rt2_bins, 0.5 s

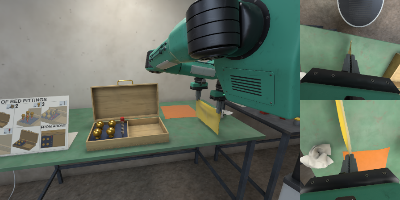R 607 -202 168, 0 -1 -100, 23 97 -1, 2. L 367 -149 168, 1 0 -100, 22 97 1, 3. Base. Camera -208 524 494, 88 -37 -30, -40 -92 -2

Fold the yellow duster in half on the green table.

0 127 122 126 128 128 128 245 126 122 126 128 128 128 243 128 128 128
